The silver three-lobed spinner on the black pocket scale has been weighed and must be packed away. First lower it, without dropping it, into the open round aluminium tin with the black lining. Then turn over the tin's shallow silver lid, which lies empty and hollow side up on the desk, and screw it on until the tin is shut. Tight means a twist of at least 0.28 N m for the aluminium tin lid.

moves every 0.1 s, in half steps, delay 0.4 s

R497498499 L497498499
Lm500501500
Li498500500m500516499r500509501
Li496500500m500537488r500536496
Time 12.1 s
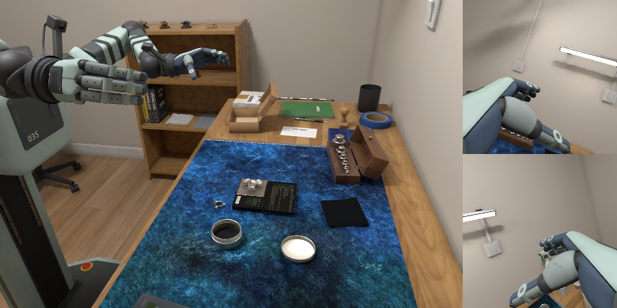C529 R469532359595524520526470408080t513490603i518589604m503590605r489590602e368524334 L484557467555516418420537453081t513510603i518411604m503411605r489410602e412551560

Li496500500m501548468r502554473
Li497500500m502537463r502546457
Lm502518471r502523461
Lm501505487
Lm500502494r500501493
R498500501 Lm500500496r500500495
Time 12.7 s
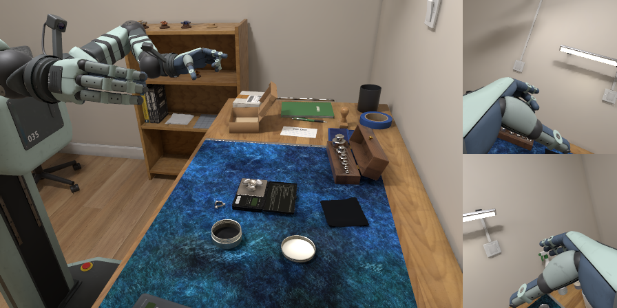C529 R469532359595524520526470408080t513490603i518589604m503590605r489590602e368524333 L484557467555516418420537453065t513510603i514411604m504454586r490455590e412551560

Rm500499500
Ri498500500m500484499r500491501
Ri496500500m500463488r500464495
Ri496500500m501452468r502446473
Ri497500500m502463463r502455456
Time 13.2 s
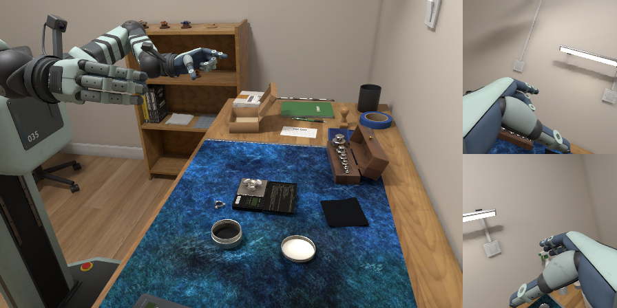C529 R469532359595524520526470408080t513490603i518589604m503590605r489590602e368524334 L484557467555516418420537453061t513511603i513411604m505464563r491467557e412551560

Rm502482471r502478462
Rm501495487r501495479
Rm500498494
Rm500500496r500500495
L502506499503502501500t500496501i500503501
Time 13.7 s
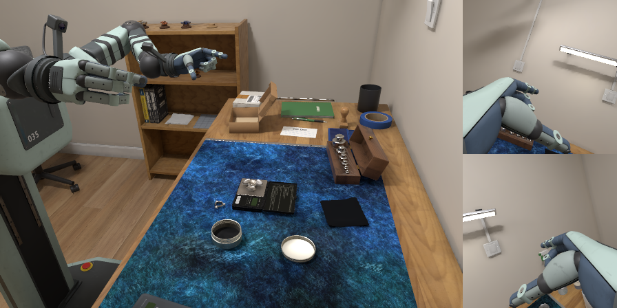C529 R469532359595524520526470408061t513490603i514589604m505539573r491534571e368523334 L484557467555516418420537453061t513511603i513411604m505463563r491467556e412551560

L507516496507504503500t500493501i500507501
L514532489512508509500t500490501i500510501
L522548482520512514500t500489500i500511500
L529558478526516515500t500489500i500510500
L532564476528518518500t500489500i500510500
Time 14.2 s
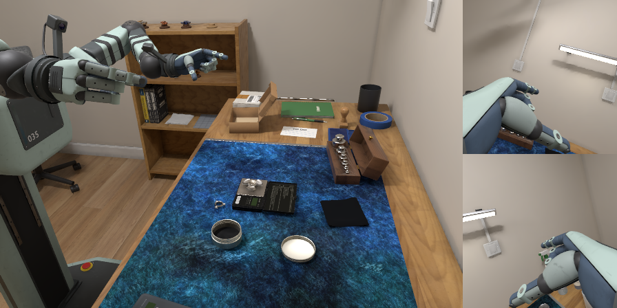C529 R469532359595524520526470408061t513489603i513589604m505537563r491534556e368523334 L484558467554517418419537455058t513509604i513413604m505463563r491467556e412551560

L532566476529518517500t500489500i500511500
L532566476529518517500t500488500i500511500
L534566475529518517500t500489500i500511500
L534566475529516517500i500505500
L534566475528516518500t500499500i500504500
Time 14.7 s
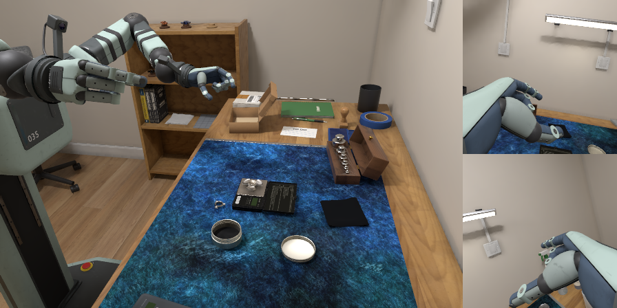C529 R469532359595524520526470408061t513489603i513589604m505537563r491534556e368523334 L492573461539541418409533474034t513493604i513429605m505463563r491467556e417544555

L534566475528518518500t500498500i499502500
L534566475529518517500t500493498i500509498m500500499r500499499
L534564475529518517500t500499500i500501500m500500499r500499500
L533564473528516516500t500495499i500505499
L530566472526516515500t500502501i500496501m500500501
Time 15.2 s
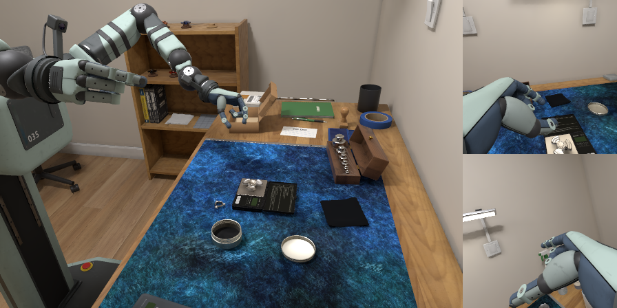C529 R469532359595524520526470408061t513489603i513589604m505537563r491534556e368523334 L500593453516567427402521498017t513482605i513440605m505463563r491467556e428536541

L524562474522512513500m500500501
L514558477514508508500
L505546485507504503500
L499532491503502501500
L498516497
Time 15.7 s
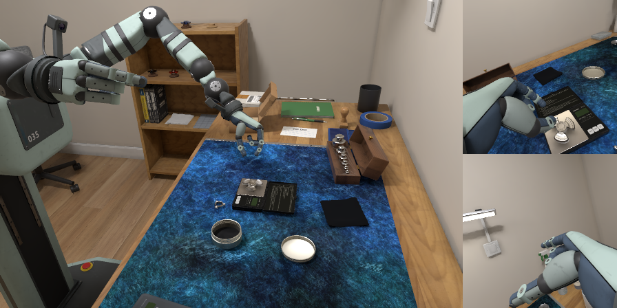C529 R469532359595524520526470408061t513489603i513589604m505537563r491534556e368523334 L509613446494584446402504517012t513478604i513444605m505463562r491466555e441536520

R497498502
L497500499
hold
hold
L498498501
